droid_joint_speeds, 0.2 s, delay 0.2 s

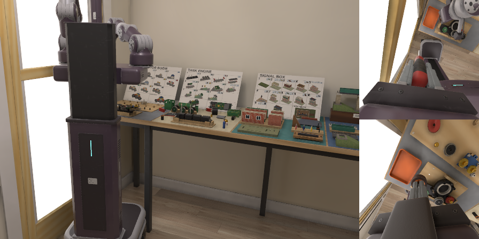R joints -40 69 -5 87 0 30 14, 420 113 99, 0 -1 -100, 44 -90 0, 4. L joints 13 -13 13 137 0 43 160, 263 237 358, -1 0 -100, -13 -99 0, 30. Torso joints 827. Base. Camera -1618 -545 507, 96 8 -26, 9 -100 3

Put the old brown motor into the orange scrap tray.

[-0.03, 0.31, -0.02, -0.38, 0.05, 0.08, -0.30, 1.00, -0.01, -0.01, 0.00, 0.01, 0.00, 0.00, 0.02, 0.78, 0.000, 0.000, 0.000, 0.00]
